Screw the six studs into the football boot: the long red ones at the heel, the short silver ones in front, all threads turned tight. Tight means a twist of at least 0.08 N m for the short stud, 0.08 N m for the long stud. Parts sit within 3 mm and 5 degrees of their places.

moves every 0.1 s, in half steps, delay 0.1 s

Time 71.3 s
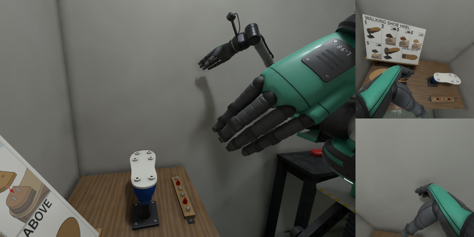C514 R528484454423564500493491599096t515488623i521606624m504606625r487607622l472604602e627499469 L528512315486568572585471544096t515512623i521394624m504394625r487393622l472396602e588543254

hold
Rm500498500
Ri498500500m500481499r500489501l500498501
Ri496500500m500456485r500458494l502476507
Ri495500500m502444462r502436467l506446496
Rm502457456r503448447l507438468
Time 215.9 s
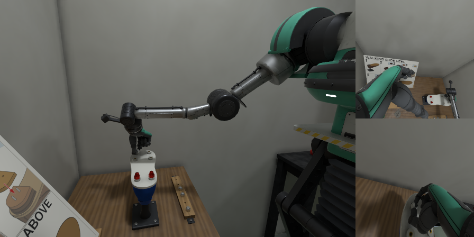C514 R457580420499600501523499597005t517533606i519560608m507544563r490542557l479541551e537520398 L490460306486568572585471543096t515512623i521394624m504394625r487393622l472396602e557491253

R500500500499476498500t501498500i501501500
R501500502500448500500t501497501i500502500
R501500502498420501500t501497501i500502500e574570554
R501500502497398499500t500495500i500504499
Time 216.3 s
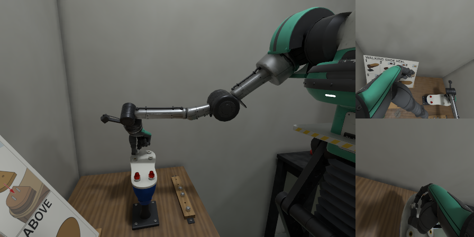C514 R457580420499600501509499600007t518531606i519562608m507543564r490541557l478540552e541524400 L490460306486568572585471543096t515512623i521394624m504394625r487393622l472396602e557491253

R501500502500388500500t500498499
R499500503500386500500i499503500m500500502r500500502l501500501
R499500503498386501500m500500506l501499502e564504594
R499500503496386502500t499500500i499501500m500500506r500500505l501499505
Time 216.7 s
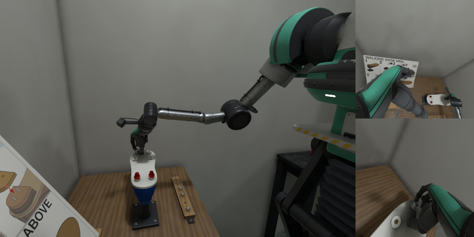C514 R457580420501600501435499576012t518527606i519566608m507543565r490541557l478540552e558534416 L490460306486568572585471543096t515512623i521394624m504394625r487393622l472396602e557491253

R498500501496386502500t499500501m500500506l500500504
R496498502496390502500t499501501i499498500m499500505r499500507l500500505
R497496504498408501500t500502500i500497499r499500504
R495496504496432502500t500502500i500498500r500500503
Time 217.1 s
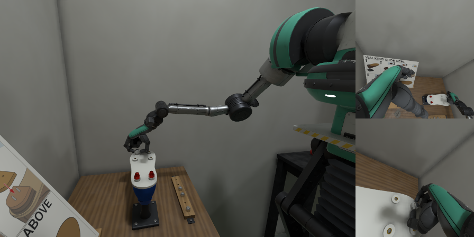C514 R457580420501600502400501502012t517528606i518567608m506543572r490541563l479539557e564529434 L490460306486568572585471543096t515512623i521394624m504394625r487393622l472396602e557491253

R496498502496462502500t500504500i500495500
hold
Rt500503500i500495500
R501498502500506500500t500502500i501495500
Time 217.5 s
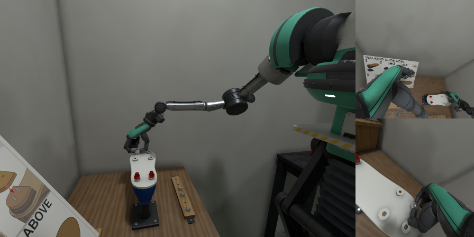C514 R457580421500600501405500470006t517531607i518562608m506543574r490541566l479539559e562525438 L490460306486568572585471543096t515512623i521394624m504394625r487393622l472396602e557491253

R501500502500522500500t500499499i500498499
R503500501500542500500t500502498i501495497m500501498r500500498l500501499
R503500501500566500500t501505497i501493496m501500497r500500497l501500497
R503500501500584500500t501506497
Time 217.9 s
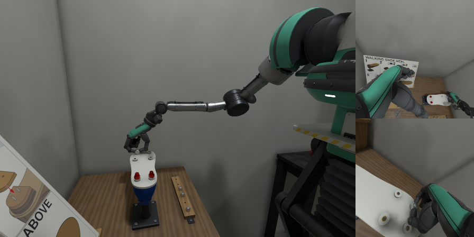C514 R457580421500600501401500486006t517531606i518561608m506543574r490541565l479539559e564526437 L490460306486568572585471543096t515512623i521394624m504394625r487393622l472396602e557491253

R504498498500592500500t501507497i502491496m500500497r500500497l501501497
R504498498502592499500m500500497r500500497l501500497
R502498499502576499500m500500497
R501498497502556499500t500505498i501493497l500500499
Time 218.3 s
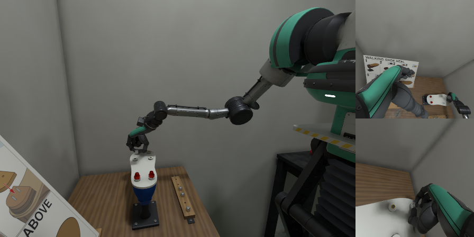C514 R457580421500600500413500549004t518533606i519561608m506543570r490541561l479540555e563533426 L490460306486568572585471543096t515512623i521394624m504394625r487393622l472396602e557491253

R501498497502532499500t500502499i500498499m500500501r500500501l500500501
R502500499500506500500t500499500i499501500m500500502
R500500500500478500500t500498500i499502500
R500500500500454500500t500497500i500502500
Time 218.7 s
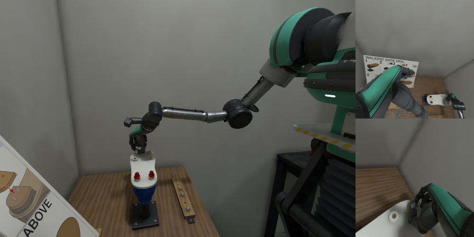C514 R457580420500600501428499569004t518533606i519561608m507543569r491540561l479539555e560534420 L490460306486568572585471543096t515512623i521394624m504394625r487393622l472396602e557491253

R498500501500428500500t500497500i500503500
R499500503499408498500t500497500i500504500
R498500501497400499500
R498498501498402501500t500503500i500496499m500500504r499500505l500500504
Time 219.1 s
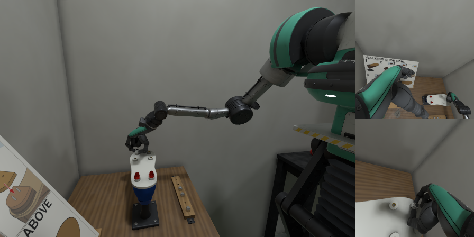C514 R457580420501600502404500527010t518529606i518565608m507543570r491540561l479539555e564531430 L490460306486568572585471543096t515512623i521394624m504394625r487393622l472396602e557491253

R498496501497418504500t500505500i500494499
R498496501496438502500
R498498501498466501500i500500499r500500501
R500498500498488501500t499498500i500498499
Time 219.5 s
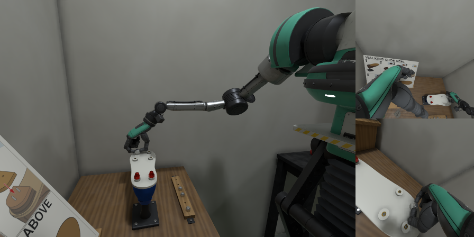C514 R457580421500600502405501467006t518532606i518563608m507543574r490540566l479539559e562524438 L490460306486568572585471543096t515512623i521394624m504394625r487393622l472396602e557491253

Rt500500499i501496498m500500499r500500499l500500499
Rt500504497i501493497m500500497r500500497l500500497
R500500500500506500500t501508496i502491495
R502500499500532500500t501512495i503487493m500500497r500500497
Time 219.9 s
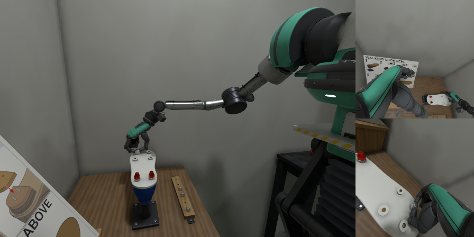C514 R456580421500600501407500463005t518532605i518561607m507543573r490540565l479539558e561524438 L490460306486568572585471543096t515512623i521394624m504394625r487393622l472396602e557491253

R504500500500562500500t501512495m500500497r500500497l501501498
R504502500500586500500t501514494i502485492m500500497l501501498
R505502497502600499500m500500497r500500497l501501498
R505502496502608499500t502514493m500500497r500500497l500500498
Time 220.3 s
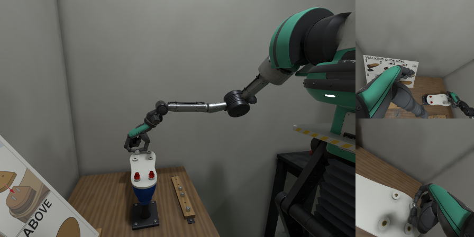C514 R457580421500600501400500502003t518533605i521561607m507543569r490540561l479540555e564528436 L490460306486568572585471543096t515512623i521394624m504394625r487393622l472396602e557491253

R503502496502614499500i499484491m500500497l500500498
R503502496502604499500m500500497r500501497l500500498
R501502497502588499500
R504504500502556499500t509514492m500501498l500501498
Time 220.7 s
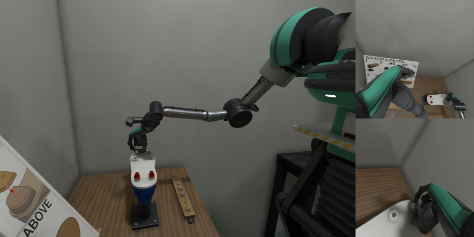C514 R457579420499600500431499572004t512533606i520561609m507543565r490540558l479540553e559534419 L490460305486568572585471544096t515512623i521394624m504394625r487393622l472396602e557491253

Rt508513494i501485492r500501499l500501499
R509504505501506497500t505505498i500494497m500501500
Rt501500500i501500500m500499501r500500501l500499501
Rt501499500i501501500r500499501
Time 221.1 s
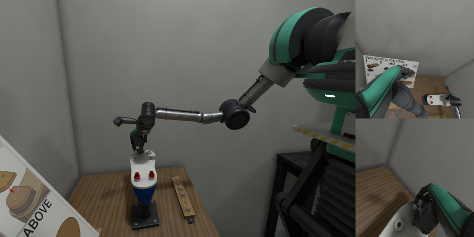C514 R456579419499600501449499586005t509533606i518562609m507544563r490542557l478541551e554533413 L490461305486568572585471543096t515512623i521394624m504394625r487393622l472396602e557491253

Rt501498500i501502500
Rt500497500i500503500
Rt500495500i500505499m500500501
Rt503496500i498504499m500500505r500500503l501499504
